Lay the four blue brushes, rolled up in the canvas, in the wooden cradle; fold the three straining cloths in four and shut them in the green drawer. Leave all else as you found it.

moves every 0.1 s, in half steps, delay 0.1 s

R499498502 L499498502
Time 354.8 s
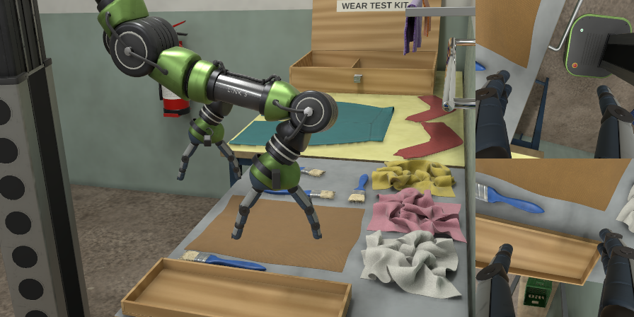C520 R512623495500600500600500499126t500425646i512574647m488574647e454540527 L476636605500600500400500501126t500575645i512426647m488426647e424552648

B503499495
B512498481
L500500500 B525495463
B536493447
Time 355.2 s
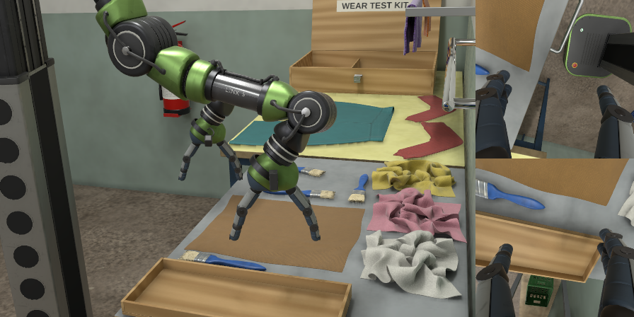C520 R511622491500600500600500495126t500425646i512574647m488574647e455540525 L478635602500600500400500505126t500575645i512426647m488426647e427552647

B543491436
B545490431
B544490433
B539491441
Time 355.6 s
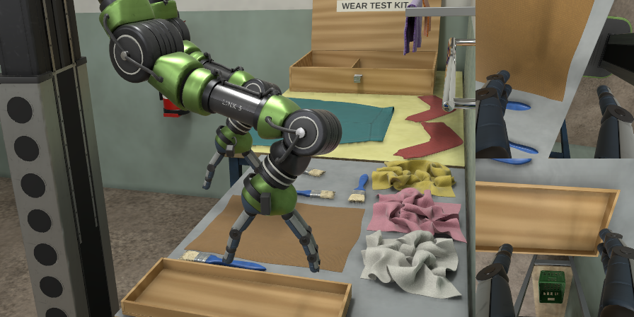C520 R508623466500600500597500478126t500425646i512574647m488574647e457540511 L495636581499600500403499522126t500575645i512426647m488426647e450552636

B530494454
B518496472
hold
R496492508
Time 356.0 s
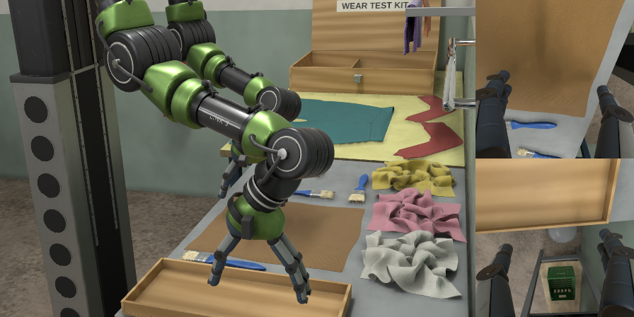C520 R502623450500600501594500467126t500425646i512574647m488574647e456540500 L502636566500600501406499533126t500575645i512426647m488426647e467552625

hold
hold
hold
hold
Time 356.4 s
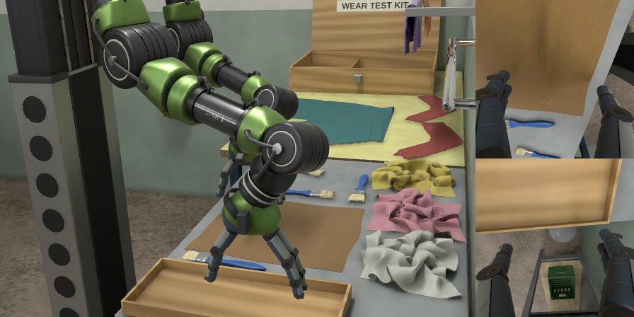C520 R501622452500600500594500467126t500425646i512574647m488574647e456540500 L501635567500600500406500533126t500575645i512426647m488426647e467552625

hold
hold
hold
R496496505 L498498504
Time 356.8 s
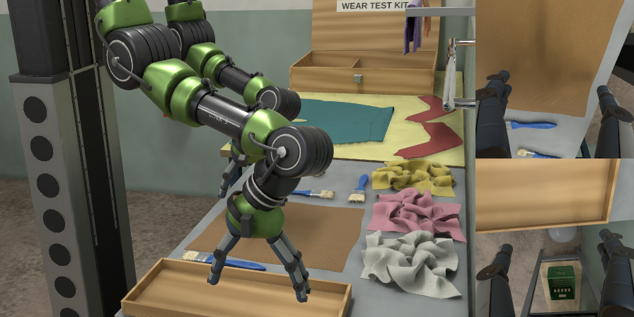C520 R502623451500600500594500467126t500425646i512574647m488574647e457540500 L502636567500600500406500533126t500575645i512426647m488426647e467552624

E513501
E535503
E555505
E558505
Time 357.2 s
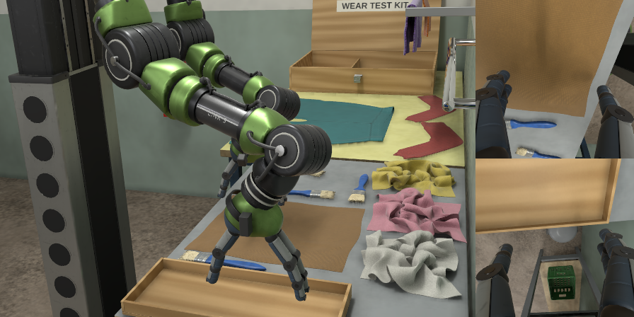C520 R502623451500600500594500467126t500425646i512574647m488574647e457540500 L502636567500600500406500533126t500575645i512426647m488426647e467552624

hold
hold
hold
hold
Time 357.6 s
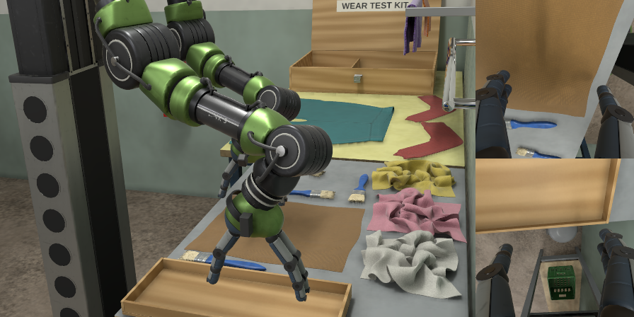C520 R502623451500600500594500467126t500425646i512574647m488574647e457540500 L502636567500600500406500533126t500575645i512426647m488426647e467552624

hold
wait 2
R497500510498506494500t500506500i500494500m500494500 L503500508499508498500t500494500i500506500m500506500
R494504519496512489500t500512500i500488500m500488500 L507498514499516496500t500488500i500512500m500512500
R489512534495522480500t500511500i500489500m500489500 L515500524500526494500t500488500i500512500m500512500
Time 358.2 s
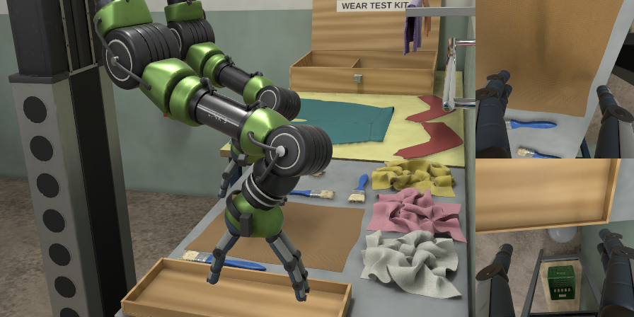C520 R502623451500600500594500466126t500427646i512572647m488572647e457540500 L502636567500600500406500534126t500574646i512428647m488428647e467552624

R485514546493530475500t500511499i500490499m500490499 L522498531499534492500t500489500i500511500m500511500
R483514555496538478500t500511499i500489499m500489499 L525500536500540489500t500489500i500511500m500511500
R482512557498542484500t500511500i500489500m500489500 L525500536500542489500t500489500i500511500m500511500
R485510559503544490500t500512500i500488500m500488500 L528500537500544489500t500489500i500511500m500511500
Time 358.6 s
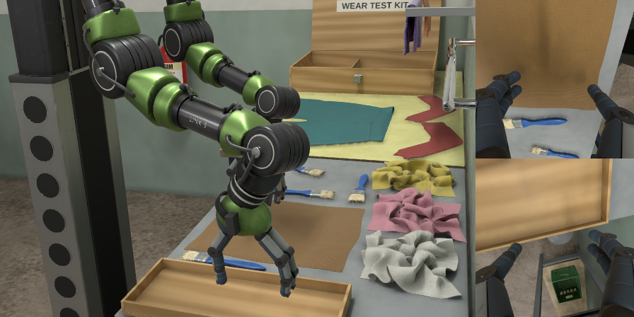C520 R500625457511599496588488454097t500442645i512557647m488557647e448546508 L505636571504600499413504549098t500558646i512443647m488443647e466552626

R487510558504546494500t500513500i500487500m500487500 L528500537500544489500t500489500i500511500m500511500
R485508560508548497500t500512500i500488500m500488500 L530500536500544489500t500489500i500511500m500511500
R484508563508548497500t500512500i500488500m500488500 L528500537500542489500t500489500i500511500m500511500
R482506564508548499500t500512500i500488500m500488500 L529500534501542491500t500489500i500512500m500512500
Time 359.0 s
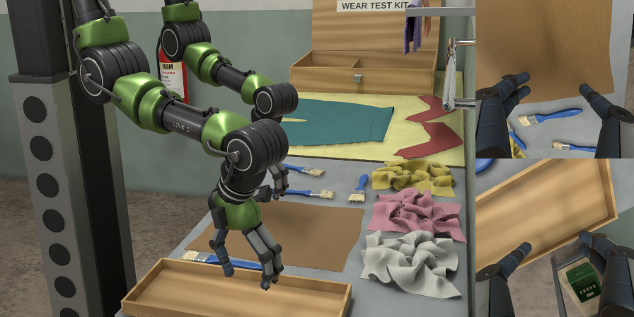C520 R498627466514599494573486433067t500457645i512542646m488542646e441549514 L510636576509600498427508568070t500544646i512457647m488457647e464552628

R482508564508548499500t500512500i500488500m500488500 L527502535502542493500t500488500i500512500m500512500
R482508564508548499500t500503500i500498500m500498500 L529502532503544497500i500508500m500508500
R483508566508548497500t500510498i500492499m500492499 L529500532504544501500t500493498i500505499m500505499
R485510565508548497500t500502500i500498500m500498500 L530500532505544502500t500496500i500504500m500504500
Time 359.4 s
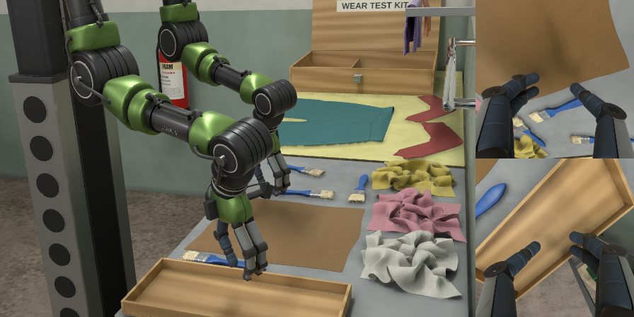C520 R496628475513599495553489416043t500470646i512530647m488530647e435551520 L515636581512599496445510583044t500531646i512470647m488470647e463553630

R485510565508548497500t500509498i500493499m500493499 L529500532506544504500t500494499i500505499m500505499
R483512566507548502500t500500501i500498500m500498500 L530502532506544504500t500487497i500510498m500510498
R482512568508548504500t500505499i500496499m500496499 L530502530504544505500t500498500i500502500m500502500
R482514568506548506500t500498501i500500501m500500501 L530502530504544505500t500503501
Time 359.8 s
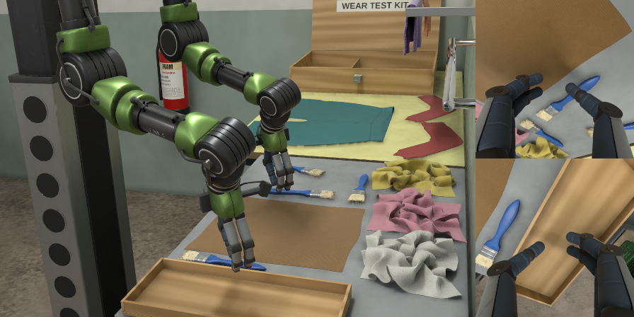C520 R493630485513599495529492405031t500476644i512525646m488525646e428553526 L520636586509600496467507594029t500523644i512476646m488476646e463553631

R482516568506548506500 L530500532506544504500t500506502i500497501m500497501
R482516568506548506500t500497501 L530500532506544504500
R482518568506548506500 L530502532506544504500
R482516568506548506500 L530502530506544504500
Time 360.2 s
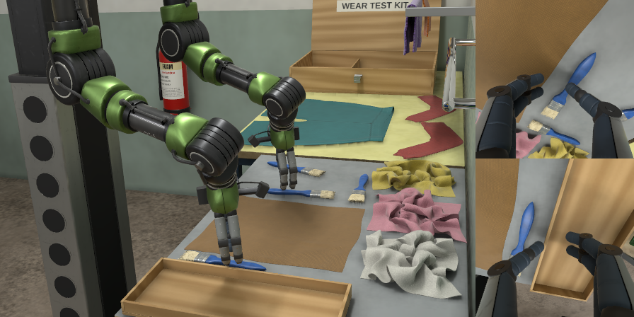C520 R490633496508600496503496400033t500475645i512525647m488525647e421553532 L525637591505600496490504599032t500525646i512476646m488476646e463553631

R482516568506548506500 L530502530505542502500
R482516564506544506500 L527500529505540502500
R484514557506540506500 L524500525505536502500
R487512547506532504500 L518500521503530503500
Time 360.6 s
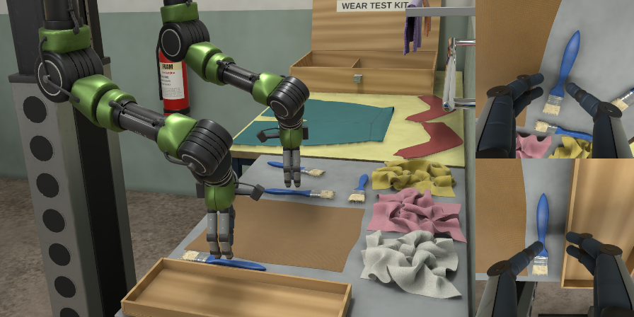C520 R488635507503600498477498403034t500474646i512525647m488525647e414553537 L530637595501600498514502599033t500526646i512475646m488475646e464553631

R491508535503524503500 L514500514503522501500
R495506521503514501500 L508500510
R497502510 L504500505
hold
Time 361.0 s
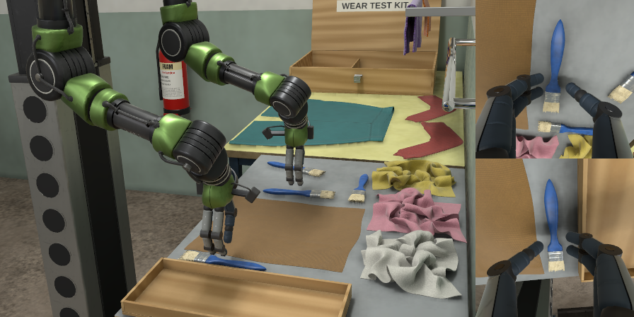C520 R486637513500600500462500407034t500474646i512525647m488525647e410552539 L532637598500600500528500596033t500526646i512475646m488475646e463553632

hold
L498498501500500500500
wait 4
R498498501
hold
hold
R496500501t500502499i500498499m500498499 L496500501t500498499i500501500m500501500
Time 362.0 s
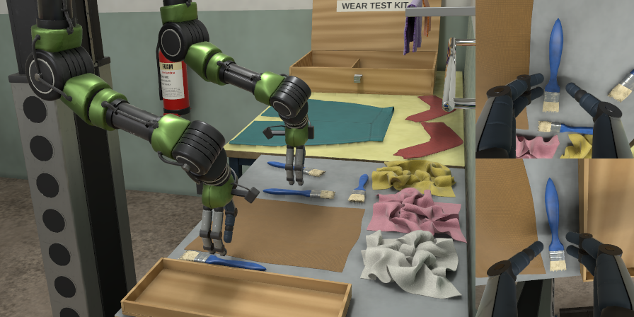C520 R486637513500600500461500408034t500474646i512525647m488525647e410552539 L532637598500600500528500596033t500526646i512475646m488475646e463553632

R496504501t500506498i500495498m500495498 L497504499t500494498i500504499m500504499
R496510501t500502499i500498499m500498499 L497510499t500498500i500501500m500501500
R496512501t500505499i500496499m500496499 L497512499t500495499i500503499m500503499
R497514499498502501500t500509498i500493499m500493499 L497514499t500500501i500501500m500501500
R497514499i500493498m500493498 L497514499t500502501i500500501m500500501
